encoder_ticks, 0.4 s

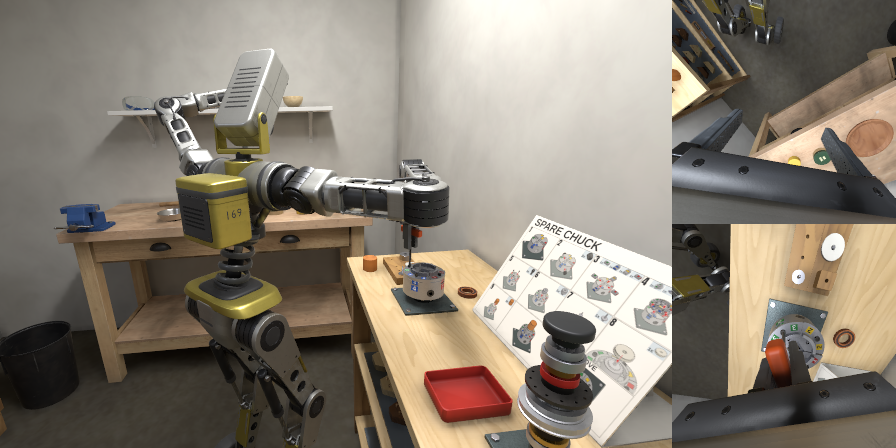R joints 34 90 -29 126 92 -96 146, 311 -372 166, -1 -3 -100, 94 -33 0, 15. L joints -3 131 30 102 136 -100 29, 331 315 411, 0 0 -100, 0 100 0, 110. Torso joints 437. Base. Camera -552 -799 509, 74 60 -28, 62 -78 -3
2438,3073,1717,3482,3097,961,3704,15,2012,3543,2384,3208,3600,908,2377,110,437,0,0,2048

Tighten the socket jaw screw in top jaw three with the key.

2438,3093,1725,3490,3108,982,3123,0,2013,3542,2384,3209,3600,908,2377,110,437,0,0,2048
